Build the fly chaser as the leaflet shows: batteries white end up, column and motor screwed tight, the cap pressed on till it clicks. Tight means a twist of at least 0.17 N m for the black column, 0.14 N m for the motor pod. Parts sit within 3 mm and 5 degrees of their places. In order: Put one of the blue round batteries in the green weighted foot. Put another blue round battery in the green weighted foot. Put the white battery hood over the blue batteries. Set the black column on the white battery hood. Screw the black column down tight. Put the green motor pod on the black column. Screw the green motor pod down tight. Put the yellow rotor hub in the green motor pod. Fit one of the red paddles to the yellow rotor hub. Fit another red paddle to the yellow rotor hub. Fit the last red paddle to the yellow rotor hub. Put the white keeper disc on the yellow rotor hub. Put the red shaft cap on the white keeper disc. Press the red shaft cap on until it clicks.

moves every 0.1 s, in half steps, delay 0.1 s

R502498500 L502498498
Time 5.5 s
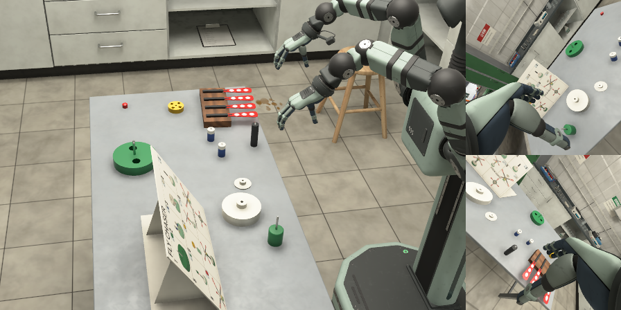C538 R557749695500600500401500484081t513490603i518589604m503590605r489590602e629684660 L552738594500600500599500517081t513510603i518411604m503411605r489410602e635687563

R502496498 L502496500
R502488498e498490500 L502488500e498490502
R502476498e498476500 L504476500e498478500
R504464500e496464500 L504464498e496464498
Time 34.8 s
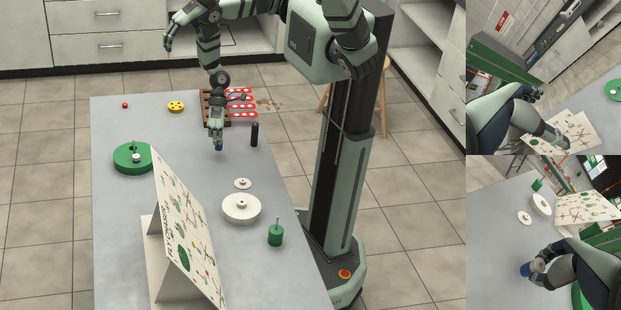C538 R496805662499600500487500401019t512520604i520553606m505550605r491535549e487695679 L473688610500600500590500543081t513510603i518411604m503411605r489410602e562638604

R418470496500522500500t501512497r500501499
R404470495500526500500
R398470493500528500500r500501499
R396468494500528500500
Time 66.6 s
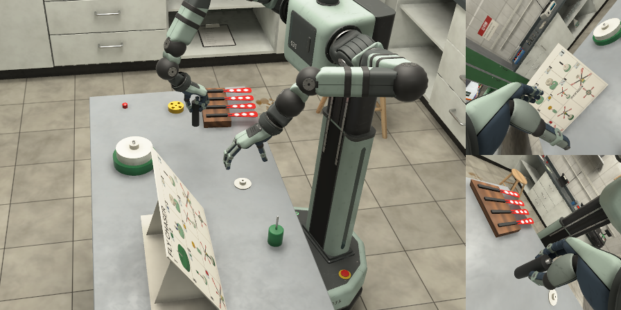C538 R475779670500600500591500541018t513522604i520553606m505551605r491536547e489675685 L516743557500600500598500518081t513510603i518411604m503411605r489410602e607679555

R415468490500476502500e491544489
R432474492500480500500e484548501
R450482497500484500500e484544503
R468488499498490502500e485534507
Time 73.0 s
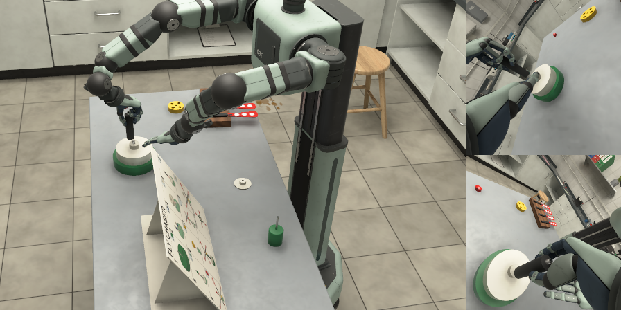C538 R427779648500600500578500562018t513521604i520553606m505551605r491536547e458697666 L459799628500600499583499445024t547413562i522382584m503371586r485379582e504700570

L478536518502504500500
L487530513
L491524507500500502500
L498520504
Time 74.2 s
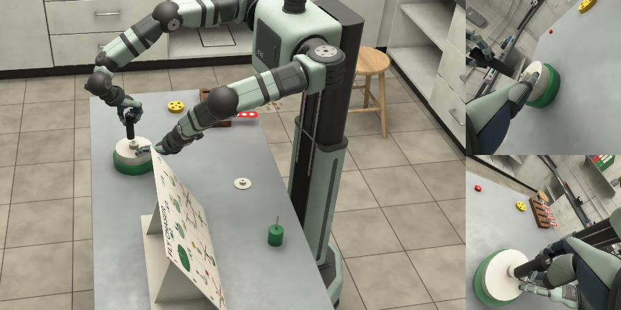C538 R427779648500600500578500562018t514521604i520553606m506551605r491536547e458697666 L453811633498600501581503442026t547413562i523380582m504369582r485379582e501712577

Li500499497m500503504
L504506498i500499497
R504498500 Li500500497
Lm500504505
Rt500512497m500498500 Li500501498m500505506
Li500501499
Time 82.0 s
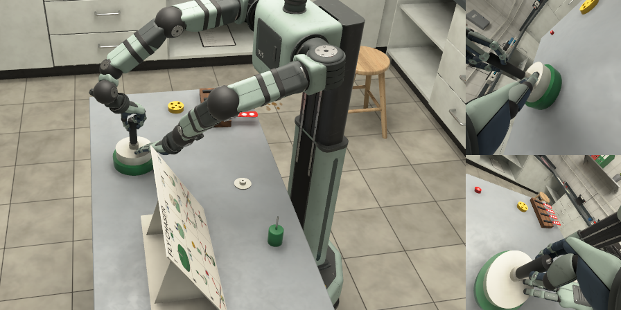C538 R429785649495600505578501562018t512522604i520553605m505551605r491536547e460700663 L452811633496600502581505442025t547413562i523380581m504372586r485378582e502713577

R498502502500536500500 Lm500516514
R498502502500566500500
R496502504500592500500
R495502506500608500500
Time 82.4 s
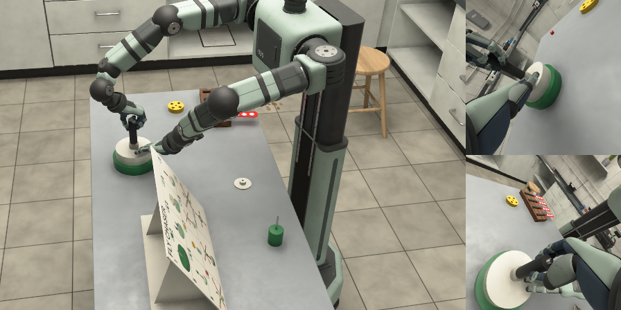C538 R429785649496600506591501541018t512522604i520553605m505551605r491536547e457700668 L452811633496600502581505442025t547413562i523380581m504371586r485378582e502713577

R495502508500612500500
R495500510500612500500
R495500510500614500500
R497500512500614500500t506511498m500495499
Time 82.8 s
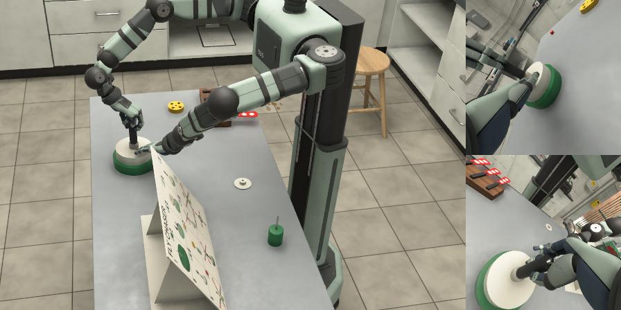C538 R428785649501600507597501475018t511522604i520553605m505552605r491536547e451696685 L452811633496600502581505442025t547413562i523380581m504371586r485378582e502713577

R499500512500614500500
R501500512500612500500e501466599
R503502512500612498500e508472593
R507502515502612498500e509480575 Lm499517514
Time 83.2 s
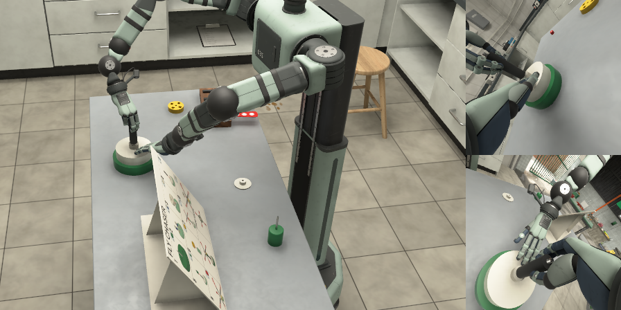C538 R427785650505600503540500408018t512523604i520554606m505553606r491536547e449687703 L452811633496600502581505442025t547413562i523380581m504371585r485378582e502713577

R509502513502614498500e511484559
R511502511502612498500t505508498m500493497e508490541
R511502511502612498500 Lm498517514
R513502509502604498500 Lm498517515
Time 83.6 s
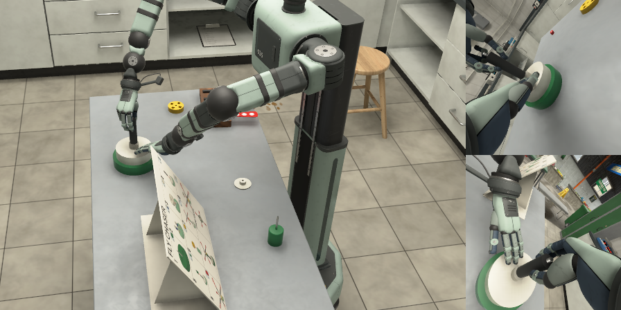C538 R428785650506600498462500408018t513524604i520556606m505554606r491536547e452683716 L452811633496600502581505442025t547413562i523380581m504372586r485378582e502713577

R513502507502596498500e495500467
R516504505502590498500t501507498m500492497e491508445
R516504503502586498500 Lm499516515
R516504501502582498500
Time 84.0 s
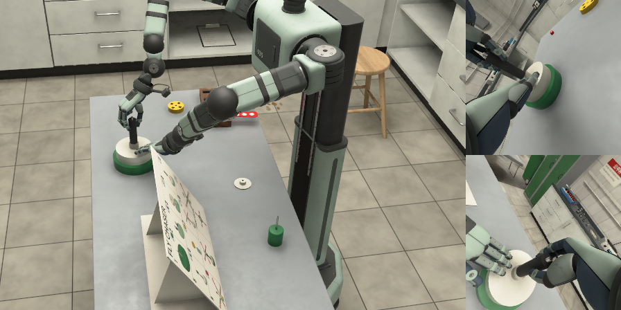C538 R428785651503600494411500455018t515525604i520557606m505554606r491536547e451682711 L452811633496600502581505442025t547413562i523380581m504371586r485378582e502713577

R514504501502584498500
R514504499502590498500 Lm498515514
R514504499502598498500e518528387
R512504497502606498500t499506498e535514377
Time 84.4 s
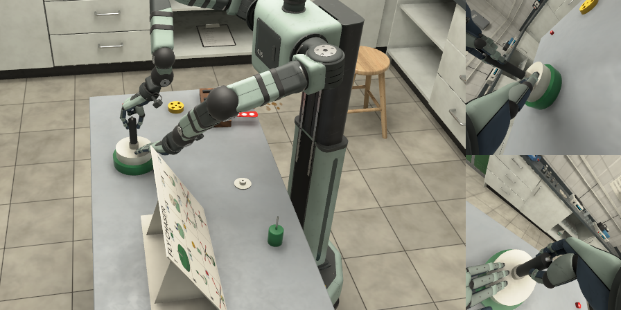C538 R428785651499600493401500514018t515525604i520557606m506554606r491536547e451685690 L452811633496600502581505442025t547413562i523380581m504371586r485378582e502713577

R510504497502610498500e549500378 Lm499516514
R509504495502612498500e554506389
R509502493500606498500e546520414
R507502493500584498500e534528441 Lm499516514
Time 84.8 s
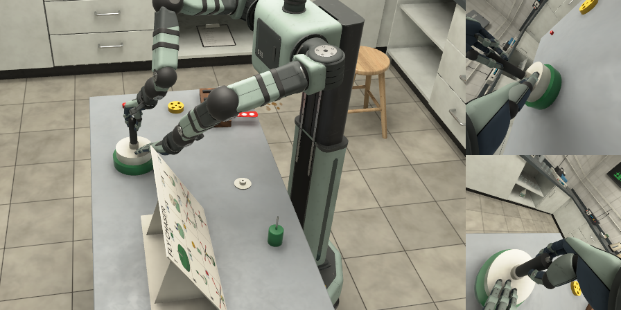C538 R429785651494600495439500579018t515523604i520555606m506552605r491536547e460686667 L452811633496600502581505442025t547413562i523380581m503371586r485378582e502713577

R507502495500558498500e521526464 Lm499517514
R507502495500530500500
hold
hold
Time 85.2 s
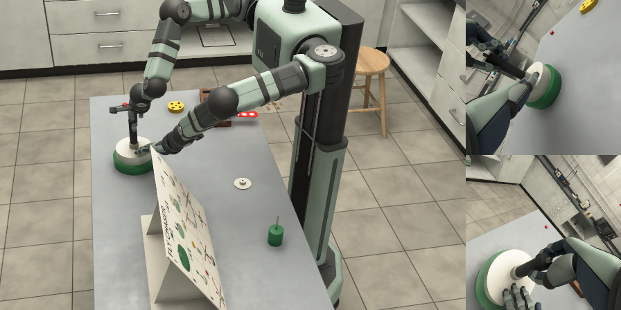C538 R429785650493600498479500598018t515522604i520555606m506552605r491536547e465690658 L452811634496600502581505442025t547413562i523380581m503371586r485378582e502713577

R506502497498500498500t498509498m500496498 Lm499517514
hold
hold
Rt499506499i499493498m500497499
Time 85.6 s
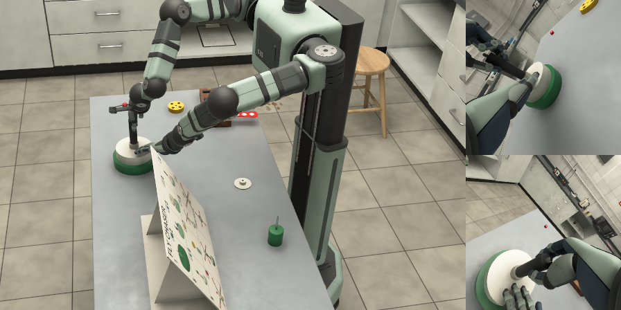C538 R429785650492600498480500598019t514522604i521555606m506552605r491536547e464690658 L452811634496600502581505442025t547413562i523380581m503372586r485378582e502713577

Rt500501500i500498500m500499500 Lm500517514
Rt500499500i500501500m500501500
R504500496 Lm500517515
Rt500499500i499500500
Rt500498500i499500500m500501500
Rt500496500i499502500m500503500 Lm499516514
Rt499492500i499507499m500510499r500499503
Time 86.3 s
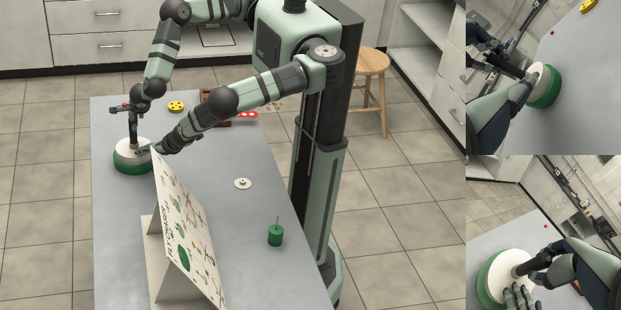C538 R429785650493600498480501598023t514521604i520558606m506555606r491536547e464690658 L452811633496600502581505442025t547413562i523380581m504371586r485378582e502713577

Ri499508498m499511499r500498505
Rt499496500i500506498m500507499r500498506
Rt499499500i500501499m500502500r500499505
Ri500499500r500499504
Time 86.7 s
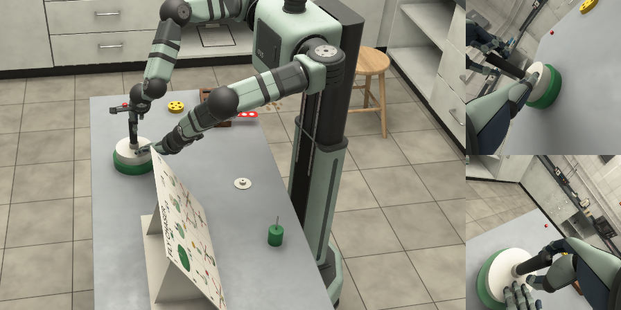C538 R430785649493600498480501598039t514514604i520566605m505565605r491534552e465690658 L452811633496600502581505442025t547413562i523380581m504371586r485378582e502713577

Ri500498501
R502502502
R502502502500494500500r500500501
R500500502500474500500
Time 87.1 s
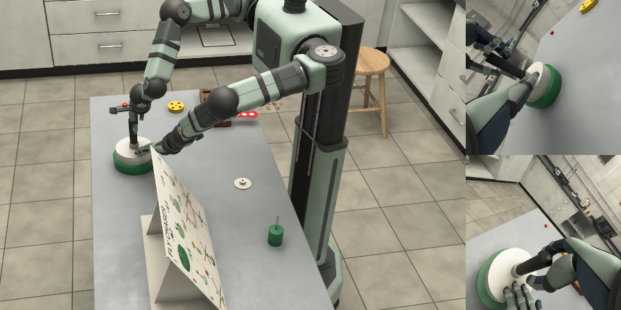C538 R430785650493600498480501598037t513514604i520564605m506564605r492533555e465690658 L452811633496600502581505442025t547413562i523380581m504371586r485378582e502713577

R498498504500448500500
R497500508500418500500
R495500508500398498500
R495500508500388498500
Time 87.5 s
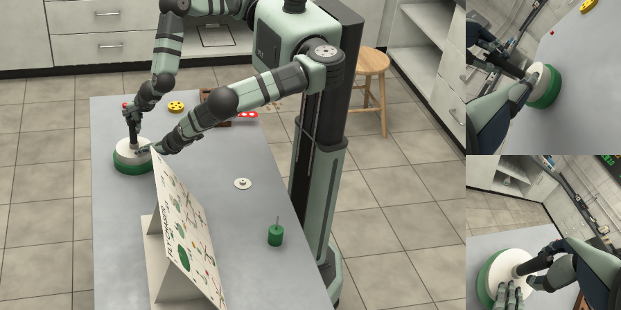C538 R429785650495600496439501579037t513514604i520564605m506564605r491534555e464684661 L452811633496600502581505442025t547413562i523380581m504371586r485378582e502713577

R493500505500390500500
R494498503500390500500
R494498501500394500500
R494498501498402500500 Lm499516515
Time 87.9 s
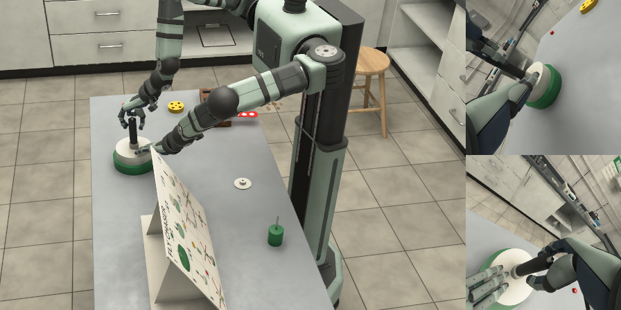C538 R428785651500600495401501512037t513514604i520564605m506564605r491534555e462674669 L452811633496600502581505442025t547413562i523380581m504371586r485378582e502713577

R494500501498406500500
R494498499498408500500
R494498497500404502500
R494498495498400502500 Lm499518515
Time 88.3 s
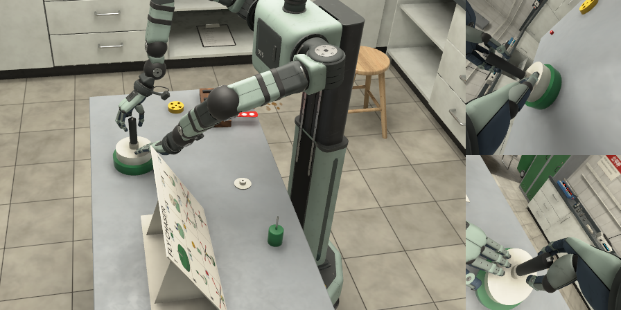C538 R427785651503600497415501447037t513514604i520564605m506564605r491534555e457671685 L452811633496600502581505442025t547413562i523380581m504371586r485378582e502713577

R496500496498394502500
R498498496498388502500
R500500496500384502500 Lm499516513
R500500496500386502500
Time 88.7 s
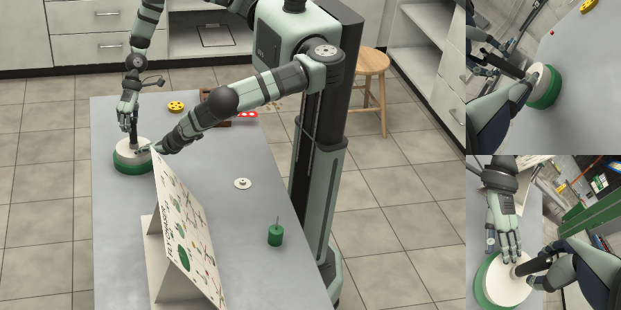C538 R427785650503600499476500403037t513514604i520564605m506564605r491534555e454675693 L452811634495600502581505442025t547413562i523380581m503372586r485378582e502713577

R502500496500386502500
R504500496500386500500
R504500496500388500500 Lm499516514
R506500499498390500500
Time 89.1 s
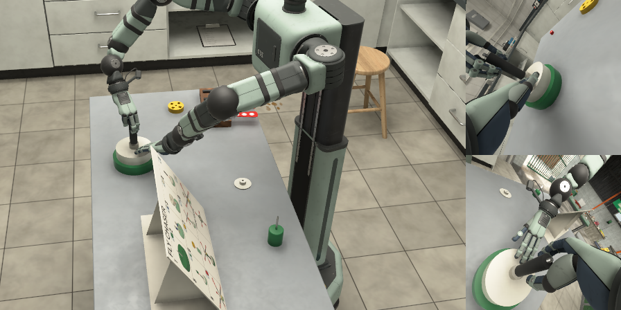C538 R427785649502600501555500416037t513514604i520564605m506564605r491534555e451686689 L452811634496600502581505442025t547413562i523380581m503371586r485378582e502713577

R506500499498388500500
R506502503500388502500e505584470
R504500502500390502500
R506498501500388500500 Lm500517515
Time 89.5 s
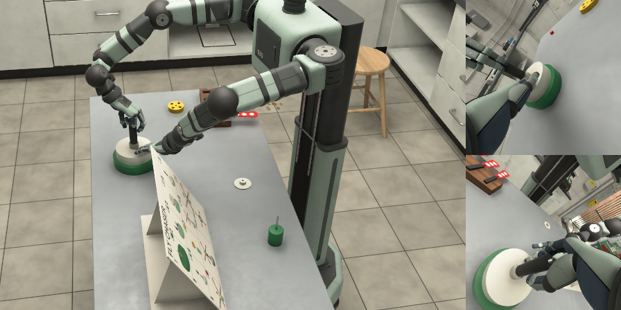C538 R428785649500600501599500483037t513514604i520564605m506564605r491534555e451704684 L452811634496600502581505442025t547413562i523380581m503371585r485378582e502713577

R506498503500390500500
R508498503500398500500
R506498503500418500500 Lm499517515
R504500502500444498500
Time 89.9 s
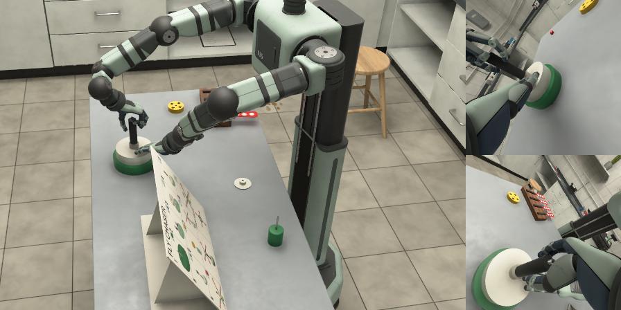C538 R428785649499600500587501549037t513514604i520564605m506564605r491534555e455712674 L452811633496600502581505442025t547413562i523380581m504371585r485378582e502713577

R502500502500472498500
R502498502500492500500
hold
hold
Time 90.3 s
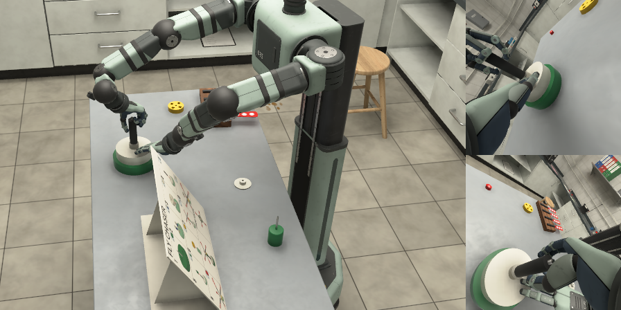C538 R429785649500600500571500570037t513514604i520564605m506564605r491534555e457714671 L452811634496600502581505442025t547413562i523380581m503371585r485378582e502713577

hold
Lm500517516
hold
R504500502
Lm500518516
Lm500519516
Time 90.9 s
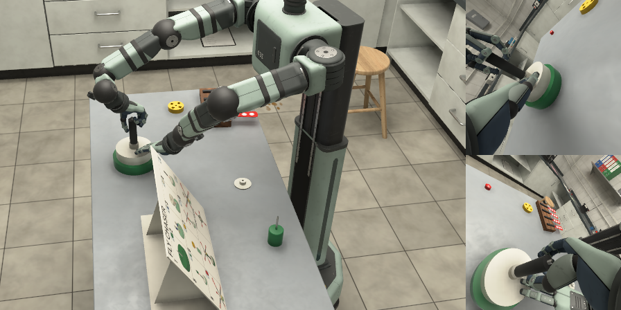C538 R429785649500600500572500570037t513514604i520564605m506564605r491534555e457713671 L452811633496600502581505442025t547413562i523380581m504371586r485378582e502713577

R502498500
Lm500519516
Rt500501500i500499500 Lm500518515
Rt500504500i500495500m500496500 Lm500517514
Rt500505500
Ri500495500m500496500 Lm499516514
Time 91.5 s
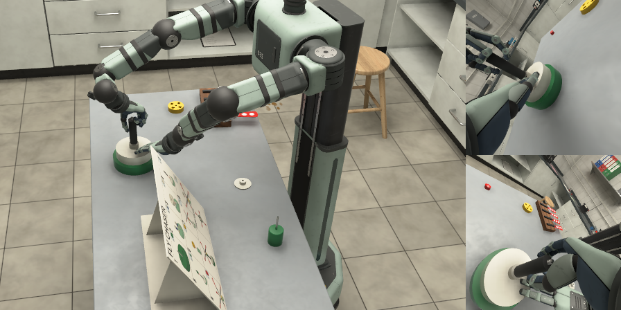C538 R429785649500600500572500570033t513516604i520561605m506562605r491534555e457713671 L452811633495600502581505442025t547413562i523380581m504372586r485378582e502713576

Rt500504500i500495500m500496500
Rt500504500i500495500m500496500
Ri500495500m500496500 Lm499517514
Rt500499500i500495500m500496500
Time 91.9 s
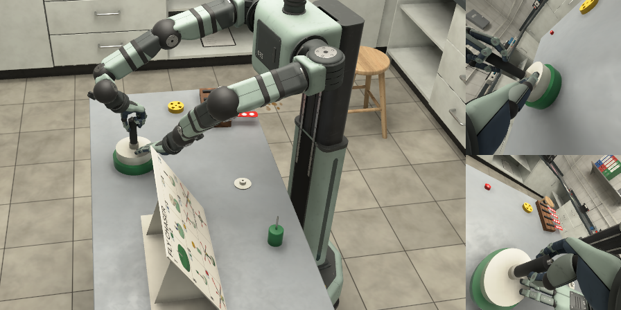C538 R429785649500600500572500570024t513520604i520555606m506557605r491534555e457713671 L452811633496600502581505442025t547413562i523380581m504371585r485378582e502713577

Ri500499500m500496500
Rm500496500
Rm500496500
Rm500496500
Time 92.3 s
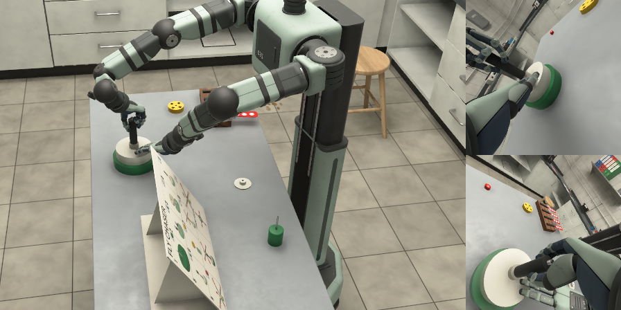C538 R429785650500600500572500570022t513519604i520555606m506553605r491534555e457713671 L452811634496600502581505442025t547413562i523380581m503371585r485378582e502713577

Rm500498500 Lm500517515
Rt500505499i500496499
R502500502500502500500t500507499i500495499m499498499r500500498
R502500500500518500500
R500500500500540500500t500507499r500500497
R500500500500570500500t501507499i499495499m500497499
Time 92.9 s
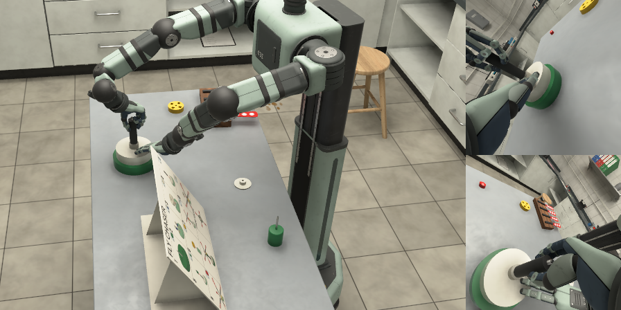C538 R429785649500600500577500563019t512521604i520554606m505551605r491534554e456713671 L452811633496600502581505442025t547413562i523380581m504371585r485378582e502713577

R500500500500596500500r500500498
R498500500500608500500i499495498m500497498r500500498
R498498500500612500500i499495498r500500498
R498498500500614500500t503508498i499494498m500496498r500500498
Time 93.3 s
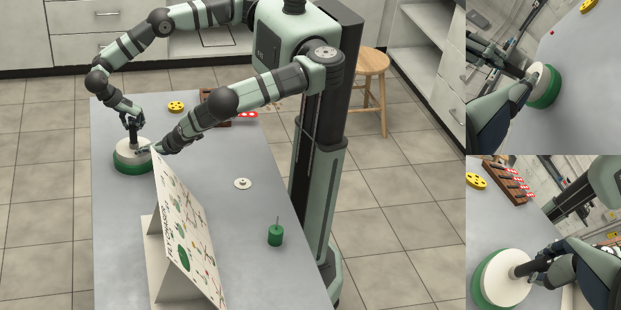C538 R428785649500600500600500500018t512522604i520554606m505551605r492534551e452708680 L452811633496600502581505442025t547413562i523380581m504371585r485378582e502713577

R498500502500612500500t503509498i498493498r500500498
R498498502500612500500r500501498
R498498504500614500500t503509498r500501498
R498498504500614500500
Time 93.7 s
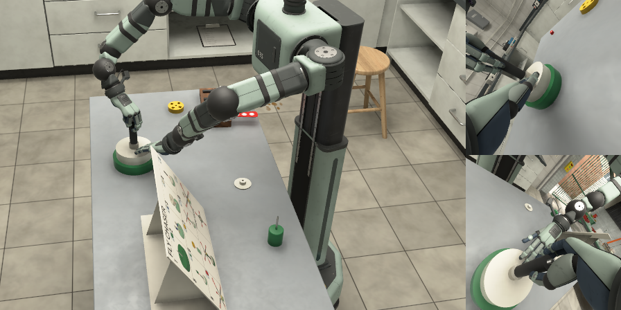C538 R428785649500600500569500427018t512522604i520554605m505551605r491534549e451693686 L452811633496600502581505442025t547413562i523380581m504371585r485378582e502713577

R498498504500612500500
R497498506502612500500i499492498r500501499
R499500506502612500500
R501500506502612500500
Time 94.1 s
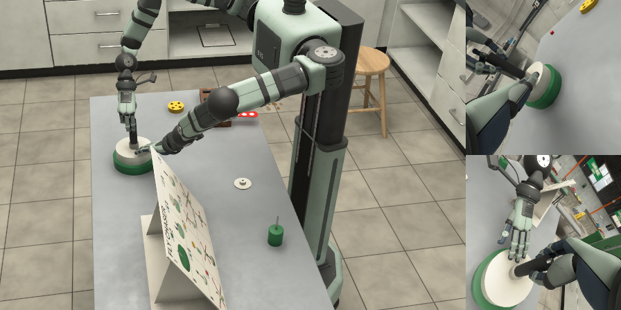C538 R427785650500600500494500400018t513522604i520555606m505551605r491535548e453679691 L452811633496600502581505442025t547413562i523380581m504371585r485378582e502713577

R501500506502612500500
R501500506502606500500
R503500506502598500500
R503502506502596500500 Lm499518516
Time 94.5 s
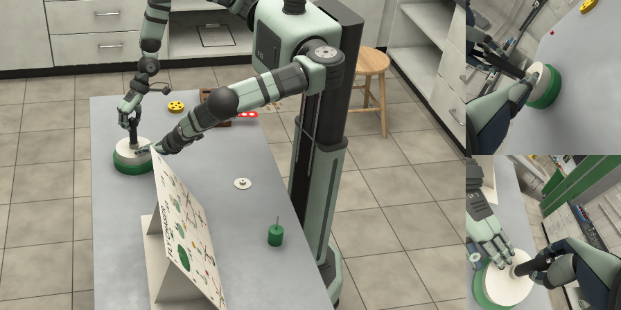C538 R427785651501600500425500434018t514523604i520555606m505551605r491536547e457671688 L452811633496600502581505442025t547413562i523380581m504371585r485378582e502713577

R504502504502594500500
R506502505502594500500
R506502505504600500500t499508498i498491497m500497499r500501500
R504502504504610500500
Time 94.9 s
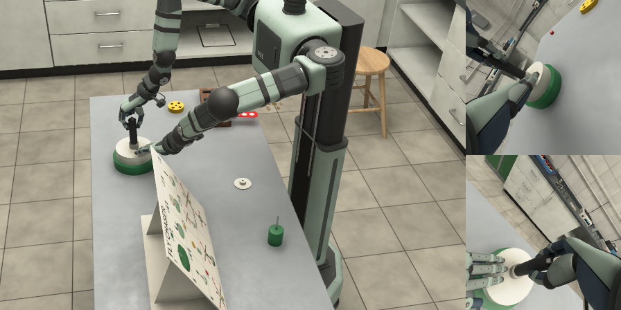C538 R428785651500600499400500495018t514523604i520555606m505551604r491536547e462671673 L452811633496600502581505442025t547413562i523380581m504371585r485378582e502713577

R504502502504614500500
R506500503502614500500
R506500503502614500500i499493498m500499500
R504500502502610500500t501510498
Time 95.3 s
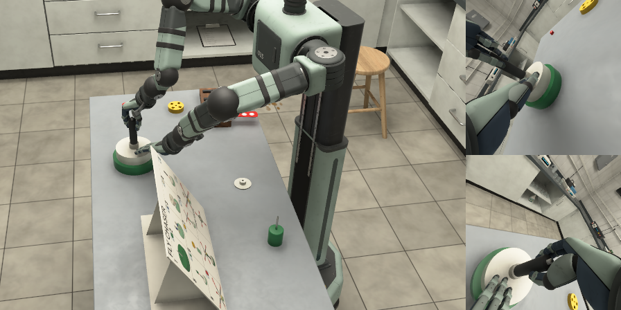C538 R428785651500600500428500569018t513522604i520554605m505550604r491536547e465679662 L452811633496600502581505442025t547413562i523380581m504371585r485378582e501713577

R504500500500590500500i499493498 Lm499518515
R504500500500564500500
R504500502500534498500
R502500502t502509498i499494498
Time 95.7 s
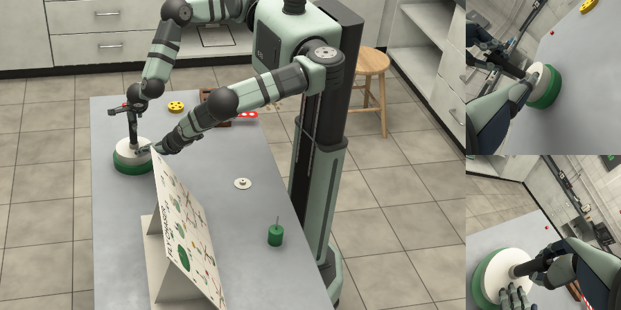C538 R429785651500600500478500598018t512521604i520553605m505550605r491536547e465690658 L452811633496600502581505442025t547413562i523380581m504371586r485378582e502713577

Rt502510498i499493498
Rt502510497
Rt501508498i499495498
Rt500503500i499498500m500499500
Rt500499500i500501500m500501500
Lm500517515
Rt500499500i500501500m500502500
Ri500501500m500502500
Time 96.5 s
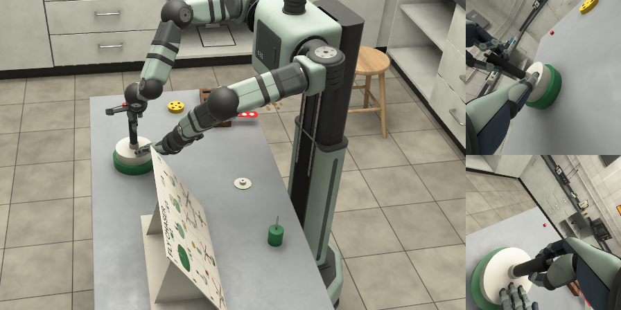C538 R429785651500600500480500598021t512519604i521555605m505551605r491536547e466691657 L452811633496600502581505442025t547413562i523380581m504371585r485378582e502713577

Rt500497500i500503500m500504500
Rt500494500i500507500m500509500r500499502
Rt500494500i500508500m500511500r500499504
Rt500496500r500499504
Rt501500500r500499505 Lm499518515
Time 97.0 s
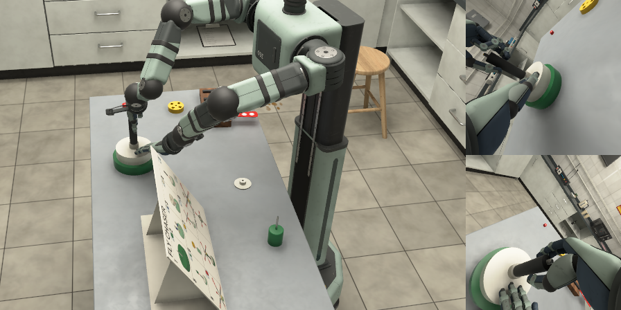C538 R429785651500600500480500598032t512515605i520560605m505559605r491536549e466691657 L452811633496600502581505442025t547413562i523380581m504371585r485378582e502713577

Rt500501500r500499504
Rr500499504
hold
R500500502500498502500
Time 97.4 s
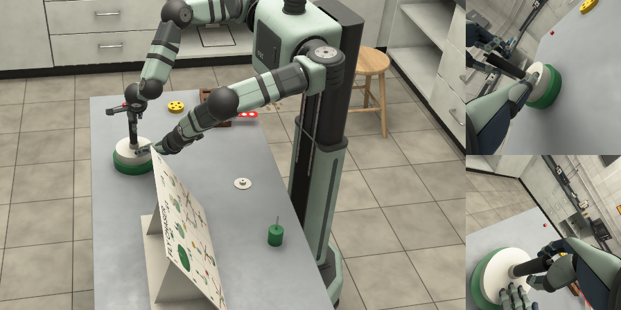C538 R429785651500600500480500598037t512514604i521563605m505564605r492534554e466691657 L452811633496600502581505442025t547413562i523380581m504371586r485378582e502713577

R500500502500478502500
R500500502500454500500i499500500
R500500504500424500500
R500498504498400500500
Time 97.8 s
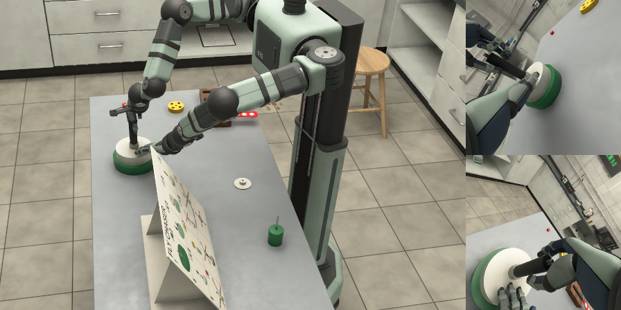C538 R429785651500600500464500593036t512515605i520563605m505564605r492534555e465688658 L452811633496600502581505442025t547413562i523380581m504371586r485378582e502713577

R500498504498390500500
R498500504498388500500
R496500502498388500500 Lm500517515
R496498500498390500500
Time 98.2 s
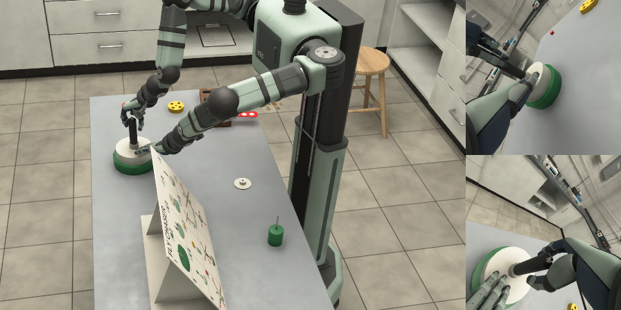C538 R428785652500600500410500543036t512515605i520563605m505564605r492534555e465677663 L452811634496600502581505442025t547413562i523380581m503371586r485378582e502713577

R496498498498396500500
R496500500498402500500
R496500498498406502500
R496498498498408502500
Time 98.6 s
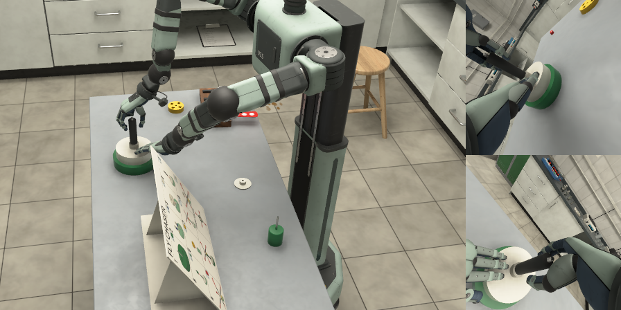C538 R428785651501600501405501469036t512515605i520563605m505564605r492534555e461671677 L452811633496600502581505442025t547413562i523380581m504371585r485378582e502713577

R494496495498404500500
R496498496498396500500
R496500496496388500500
R498500496498386500500
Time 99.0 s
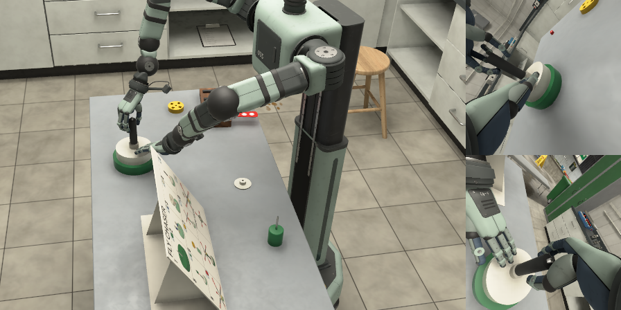C538 R427785651500600501447501416036t512515605i520563605m505564605r492534555e456672689 L452811633496600502581505442025t547413562i523380581m504371586r485378582e502713577

R500500496500386500500
R502500496500388500500
R502500498498386500500 Lm500518515
R504500498500388500500
